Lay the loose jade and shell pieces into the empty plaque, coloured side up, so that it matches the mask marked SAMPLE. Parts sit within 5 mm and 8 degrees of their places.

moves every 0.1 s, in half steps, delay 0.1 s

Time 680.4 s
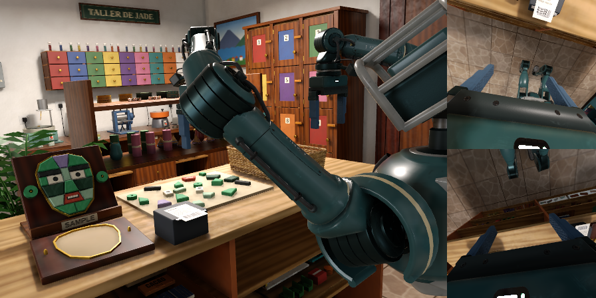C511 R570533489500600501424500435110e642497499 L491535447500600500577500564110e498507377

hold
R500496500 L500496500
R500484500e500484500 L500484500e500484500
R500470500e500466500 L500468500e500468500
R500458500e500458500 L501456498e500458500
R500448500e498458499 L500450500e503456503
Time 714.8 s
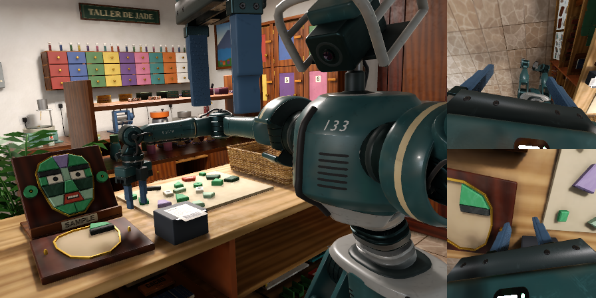C511 R431591514499600500550500586045e497536546 L498507337500600500464500593110e567479321

R586500566498462499500
R586500566500462497500
R586500566501462498500e596482526
R586502566500462500500e599488519
R583508563498462499500
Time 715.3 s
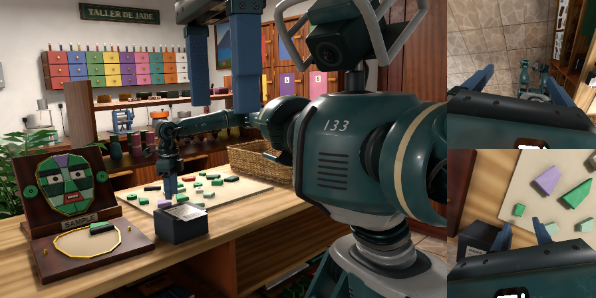C511 R455591532499600500516500599045e524530557 L498507337500600500464500593110e567479321

R575516556500462497500
R562524548500462500500
R544530535500464500500
R530530523500470500500
R515520510500482500500
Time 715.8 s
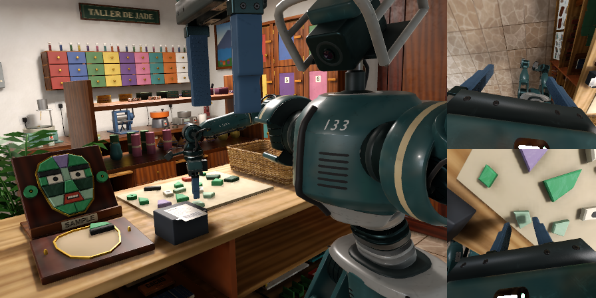C511 R472597545499600499481501598045e545526558 L499507337500600500464500593110e567479321

R505506504
hold
hold
R497512500501502498500
R497524500e493510502
R500524500e499508502
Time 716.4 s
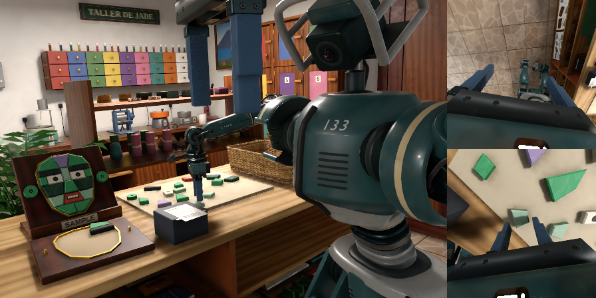C511 R473600546500600499476501597045e546526558 L499507337500600500464500593110e567479321

R500514500
R500506500
hold
hold
R500500500500500500460
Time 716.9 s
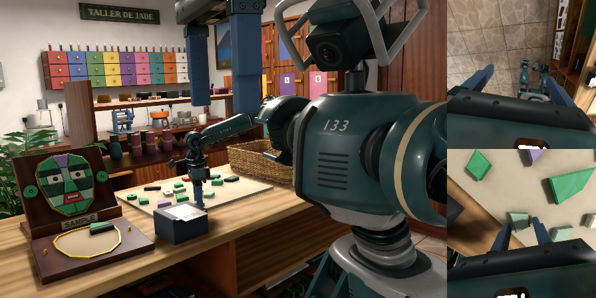C511 R473603546500600500476500597045e545527558 L498507337500600500464500593110e567479321

R500502500500500500460
R500502500500500500460
R500500500500500500466
hold
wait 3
R500492500
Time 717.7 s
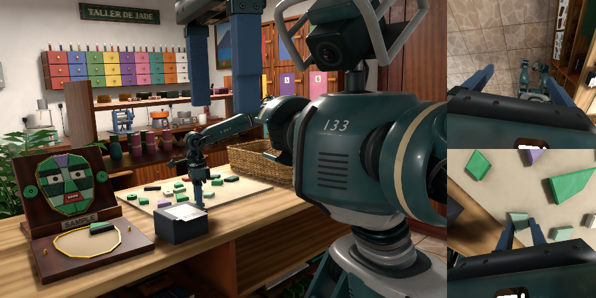C511 R473603546500600500476500597032e545527558 L498507337500600500464500593110e567479321

R500480500500502500500
R498468499500512500500
R495456496500524500500
R492446491500532500500
R488440487500536500500
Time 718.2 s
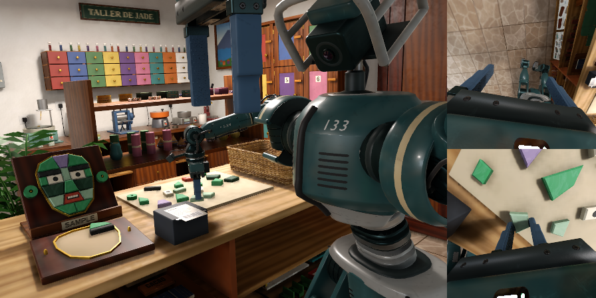C511 R473597546500600500486500599032e546526558 L498507337500600500464500593110e567479321

R482440482500538500500e490506502
R477446475500538500500
R469458466500538500500
R463470458500538500500
R458486454500538500500
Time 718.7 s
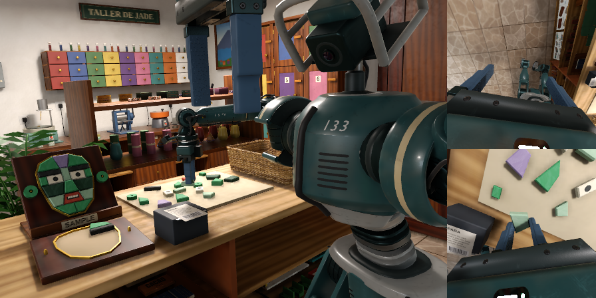C511 R467582540500600500522500598032e541527558 L498507337500600500464500593110e567479321

R455498451500538500500
R456500450500538500500
R456500450499538502500
R455500451499540502500
R456500450500540500500
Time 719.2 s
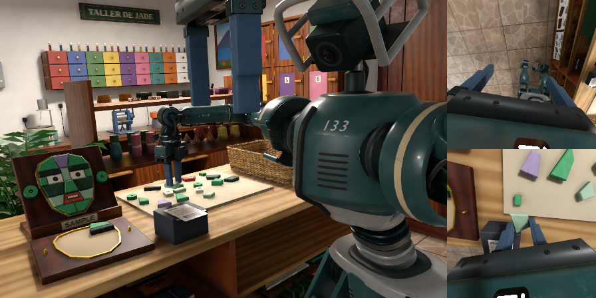C511 R455580526500600500555500583032e524529557 L498507337500600500464500593110e567479321

R456500450500538500500
R456500450499538502500
R455502451500538500500
R455500451502538501500
R456500450502538501500
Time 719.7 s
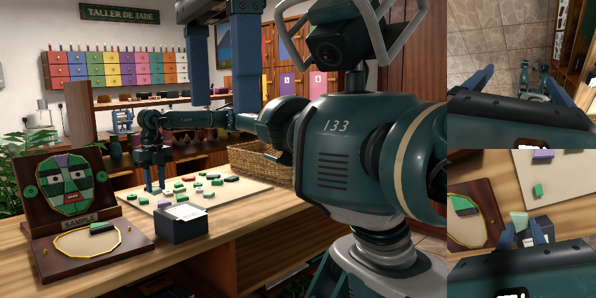C511 R443580512500600500582500557032e507533552 L498507337500600500464500593110e567479321

R456500450500538500500
R456500450499538502500e445506466
R456500450499538502500e452504464
R456502450500538500500e448508459
R456506450500538500500e448504456
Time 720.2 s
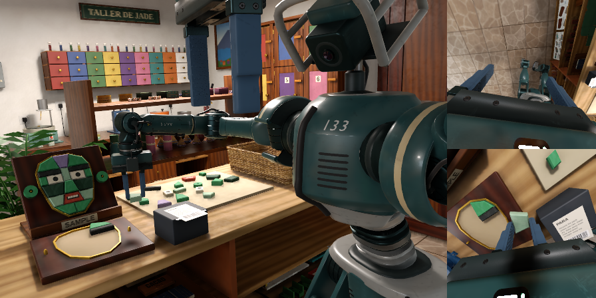C511 R432580500500600500596500527032e492536542 L498507337500600500464500593110e567478321

R456504450500538500500e454504455
R456504450499538502500e456510452
R456508450499538502500e458506451
R458512451500538500500e460506448
R458512451502538501500e462506446
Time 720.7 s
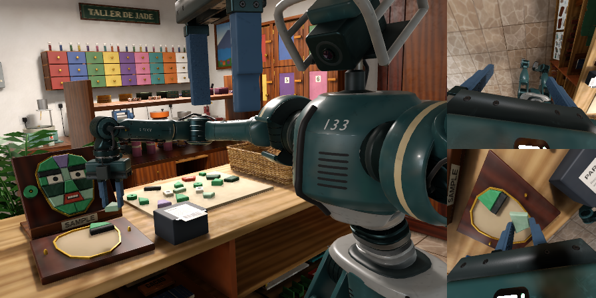C511 R419581484500600499599500487032e479538529 L498506337500600500464500593110e567479321

R458516451502538501500
R456518452499538502500
R458520454499538502500
R461528453500538500500
R464532456500538500500
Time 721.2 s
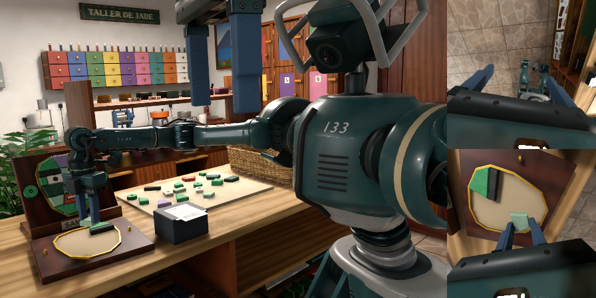C511 R408585472500600500589500455032e469540513 L498507337500600500464500593110e567479321

R469534466502538501500
R478532476500536503500
R489522485499526502500e496532473
R495510493499518502500e501558472
R498508499502516501500e507570467
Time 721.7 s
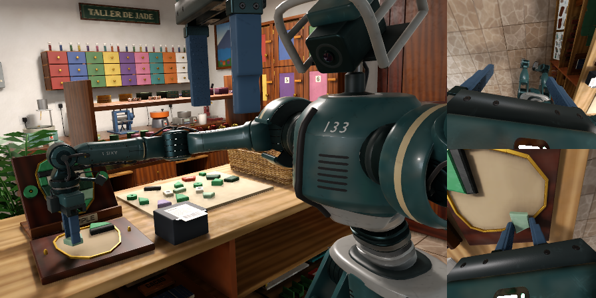C511 R400594462500600500567500426032e465545500 L498506337500600500464500593110e567479321

R500510503502516501500e506562465
R500510503500514500500e503542469
R500504503500508500500e501520483
hold
hold
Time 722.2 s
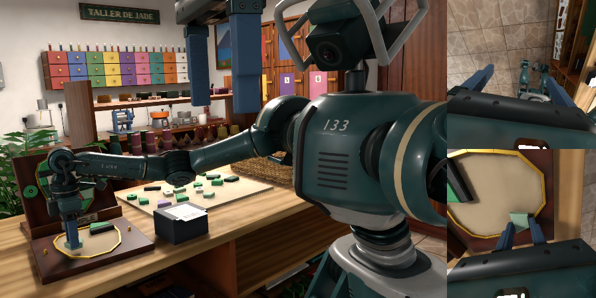C511 R399596462500600499557500418032e467558493 L498507337500600500464500593110e567479321

R498500499500500500500
hold
hold
R501504498
R501508498
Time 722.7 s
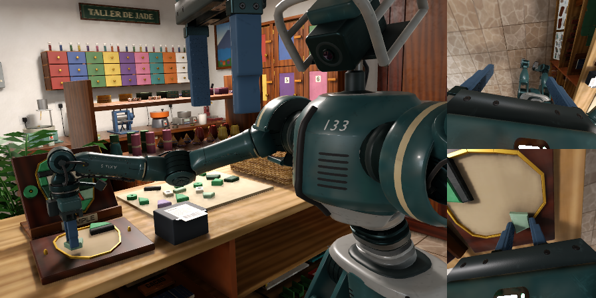C511 R399596462499600500557500418032e467558492 L498507337500600500464500593110e567479321

R500512500
R500514500
R501514498
R500512500
R500510500
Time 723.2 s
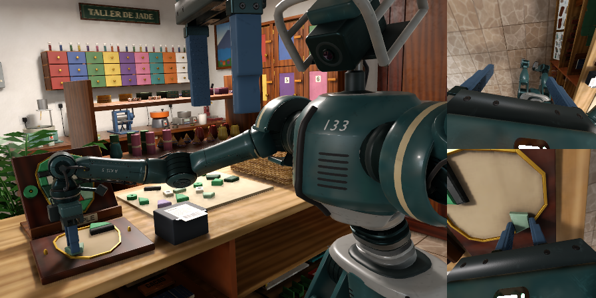C511 R399600461500600500557500418032e467559492 L498507337500600500464500593110e567479321

R500506500
R500504500
hold
hold
R500504500500500500510
R500504500500502500506
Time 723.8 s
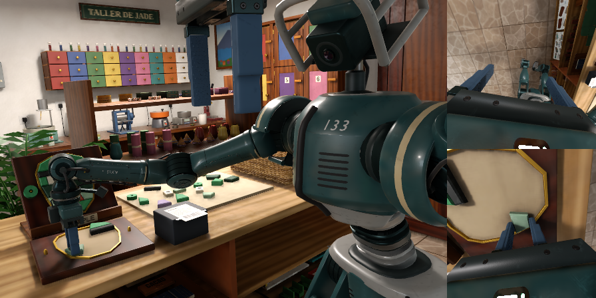C511 R399600462500600499557500418032e467560492 L499507337500600500464500593110e567479321

hold
R500498500500500500500
R500492500
R500482500
R502472507500498500500
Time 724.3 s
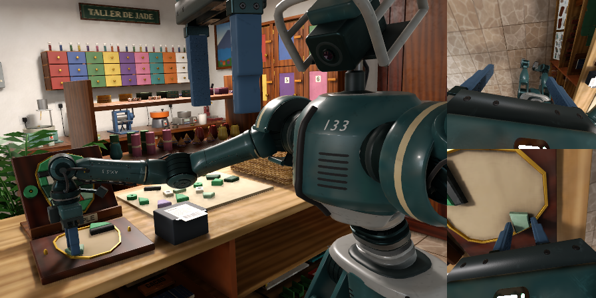C511 R399600462500600499556500417038e467560492 L498507337500600500464500593110e567479321

R507466519500496500500
R516466540500490500513
R525472560500486500500
R536482575500482500500
R545490589500482500500
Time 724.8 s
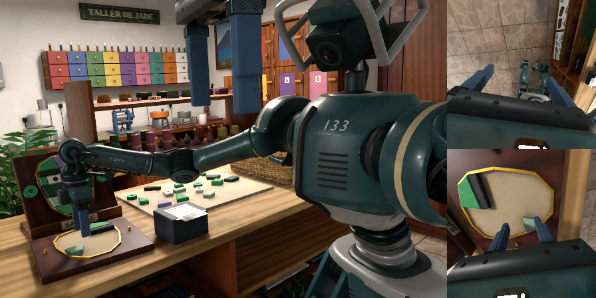C511 R404592472499600499563500423051e469559501 L498507337500600500464500593110e567479321

R551494594501482498500
R557498593500482497500
R560500590498482499500
R562498590500482500500e567480594
R565498587500482500500e573462594
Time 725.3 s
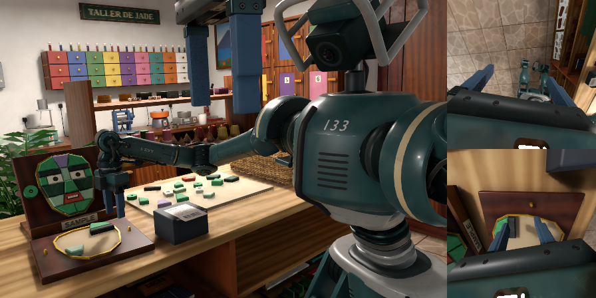C511 R419591498499600499576500435051e482560526 L498507337500600500464500593110e567479321

R566500586498482499500e579448589
R564500579500482497500e582428580
R561498568501484498500e573402565
R554498560500484500500e566364549
R559498561500484500500e564334526
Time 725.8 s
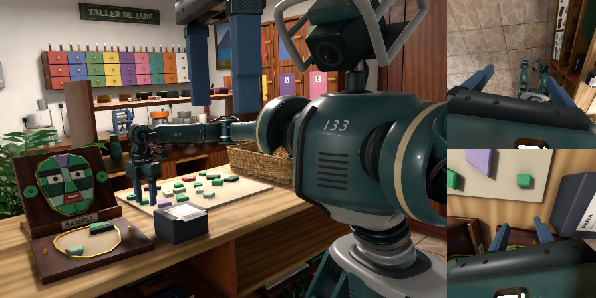C511 R437591519499600500586500448051e504542549 L498507337500600500464500593110e567479321

R567496570500484500500e563338504
R573494581498484499500e565374492
R575498582498482499500
R576498581500482500500
R576498581500482500500
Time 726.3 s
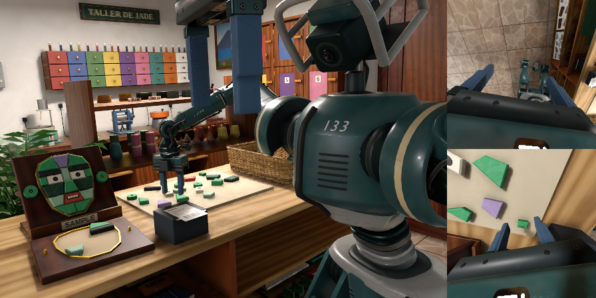C511 R456591539499600499593500463051e521506551 L498507337500600500464500593110e567479321

R575502582501482498500
R573506581501482498500
R565514574501482498500
R555522565501482498500
R541528551500484500500
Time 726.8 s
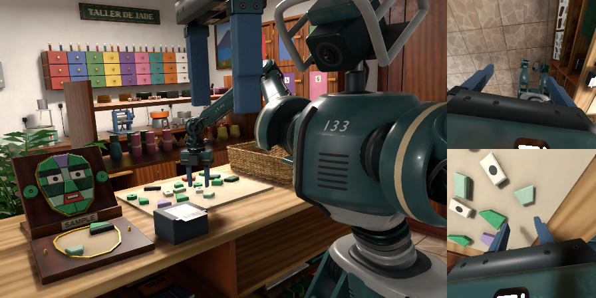C511 R474593559499600499598500478051e537497550 L499507337500600500464500593110e567479321

R528532535500488500500
R516524519501492498500
R505510507
hold
hold
R500514500
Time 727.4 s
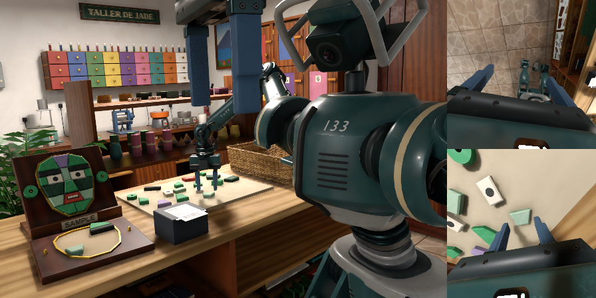C511 R480599567500600499599500488051e539500551 L498507337500600500464500593110e567479321

R502526501
R502524501
R502516501
hold
hold
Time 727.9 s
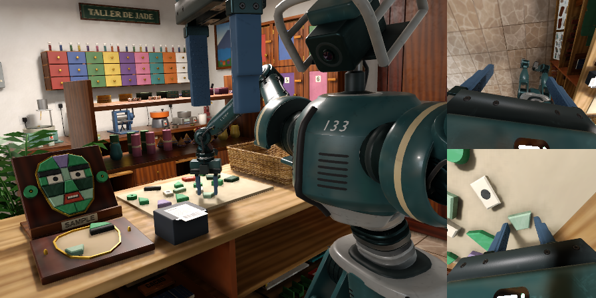C511 R481604568500600499599500487051e537501552 L498507337500600500464500593110e567479321

R498500499500500500460
R498500499500500500460e505506504
R501502498500500500460
R502502501500500500460
hold
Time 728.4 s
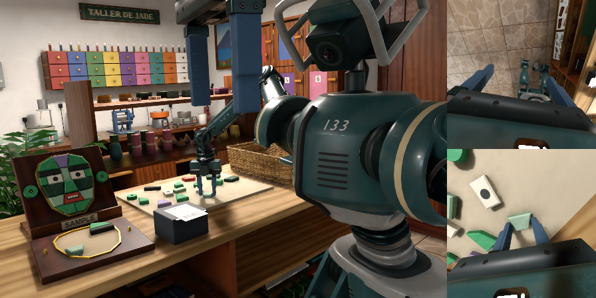C511 R480604567500600499599500487040e538502552 L498506337500600500464500593110e567478321

hold
hold
R500488500
R500472497
R490454484500498500500
R478442468500494500500
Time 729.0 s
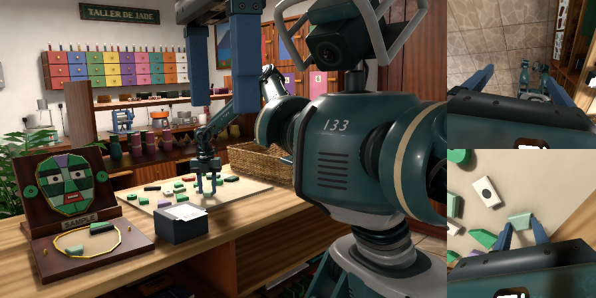C511 R480602568500600499599500487039e539501552 L498507337500600500464500593110e567479321

R466438447500488500500
R456440434500484500500
R450452423498484499500
R447462418497484500500e473508504
R444472415499482502500
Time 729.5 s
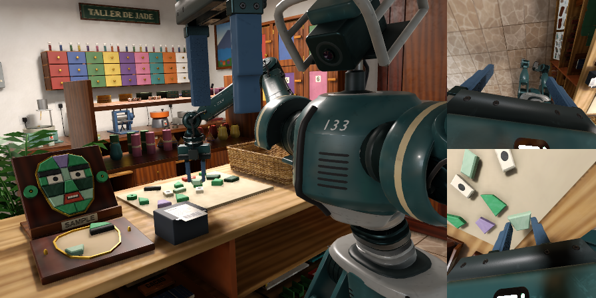C511 R471585552500600500600500499039e537496549 L499507337500600500464500593110e567479321

R442478414500482500500
R443486412500482500500
R442492411499482502500
R442498411499484502500
R444500415500484500500e427580509
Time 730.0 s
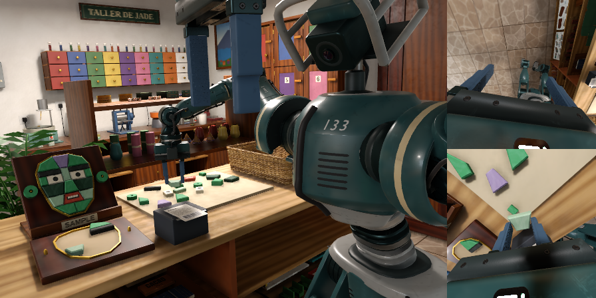C511 R455580528500600500599500516039e524502550 L498507337500600500464500593110e567479321

R456500434500486500500e443590509
R471500457499492502500e461588506
R481500470499496502500e468604504
R481500473499496502500e464620493
R478500468500494500500e459606481
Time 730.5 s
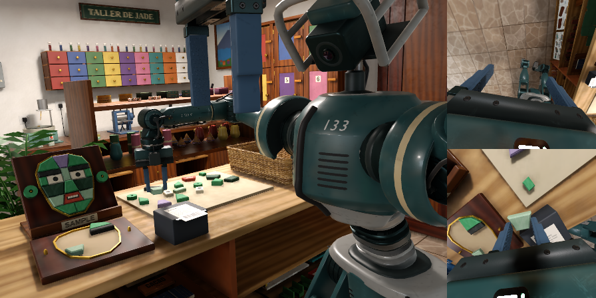C511 R445580512500600499597500526039e509527552 L499506337500600500464500593110e567478321

R471502454500490500500e440592459
R455500430500486500500e424578441
R445506416500484500500e418550430
R442508411502482501500e424518432
R443518412499482502500e434504436
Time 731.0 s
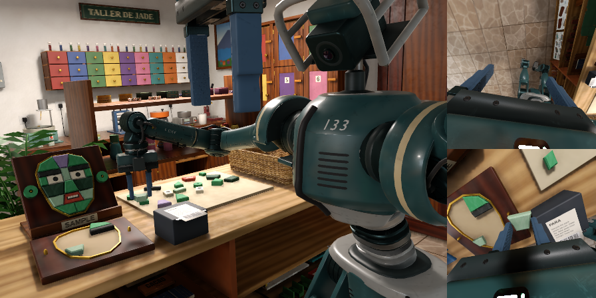C511 R435580497501600499593500536039e491550539 L498506337500600500464500593110e567478321

R445532416499484502500e446498440
R453548431499484502500e461504451
R468556451499482502500
R481554470499484502500
R490544487499488502500
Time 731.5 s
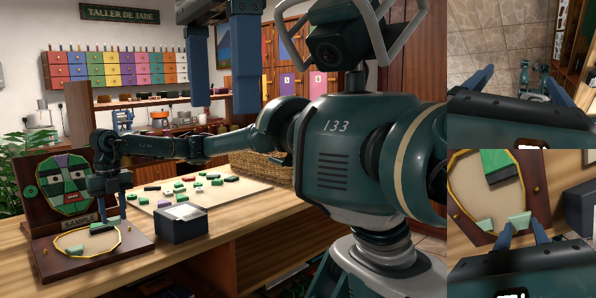C511 R421590476500600500586500552039e477552524 L498507337500600500464500593110e567479321

R497528495
R500512500500498500500
R500502500
hold
hold
R500504500
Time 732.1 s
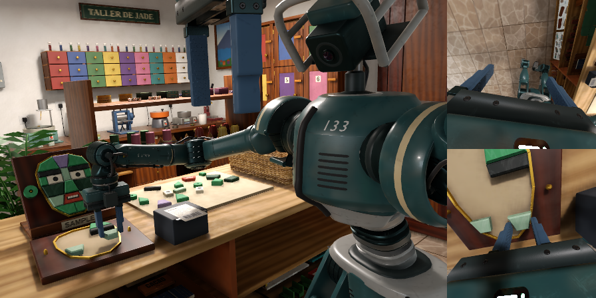C511 R420596474500600500582500557039e477555522 L498507337500600500464500593110e567479321

R500508500
R500512500
R500514500
R502514501
R502512501
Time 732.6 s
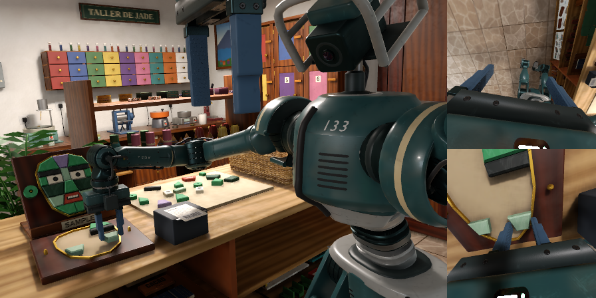C511 R420598474500600500583500556039e477555522 L498507337500600500464500593110e567479321

R500510500
R500506500
R500504500
hold
hold
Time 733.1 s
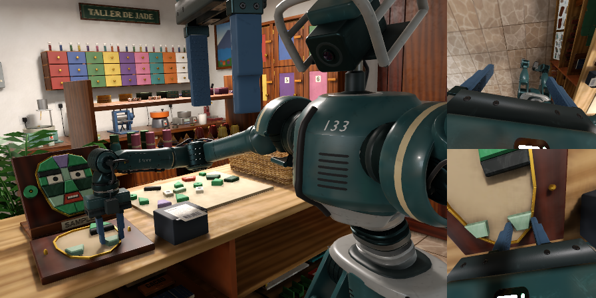C511 R420601474500600500583500556039e478556522 L499507337500600500464500593110e567479321

R500502500500500500510
R500502500500500500505
hold
hold
hold
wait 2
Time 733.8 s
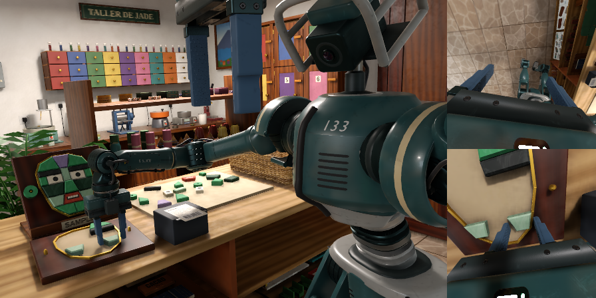C511 R420601474500600500583500556049e478556522 L498507337500600500464500593110e567479321

hold
R500492500
R500478500
R502460504500498500500
R505442510
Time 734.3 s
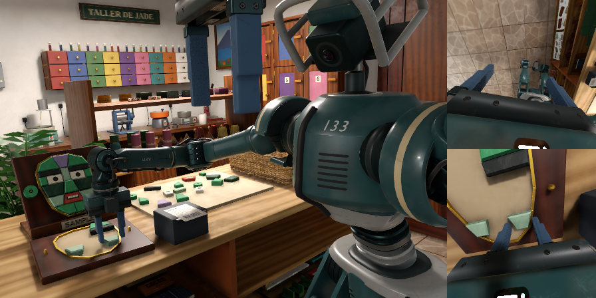C511 R420599474500600500583500556044e478556522 L498507337500600500464500593110e567479321

R513428524500498500526
R525420542500498500500e516460537
R536436560500496500500e531456553
R547468577498496499500e554464570
R552492589498496499500
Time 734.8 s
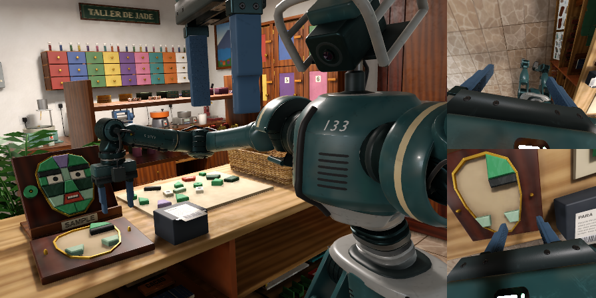C511 R426581483499600500581501559065e481547531 L498507337500600500464500593110e567478321

R554498594501496498500
R554498591501496498500
R555498589500496500500
R554498591500496500500
R554498591500496500500
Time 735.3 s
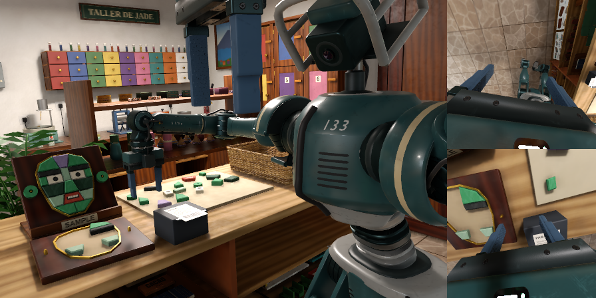C511 R440580509499600500579501562070e503535550 L498507337500600500464500593110e567479321

R554498591500494500500
R556500592
R554500591501496498500
R553498592501496498500
R554498594500496500500
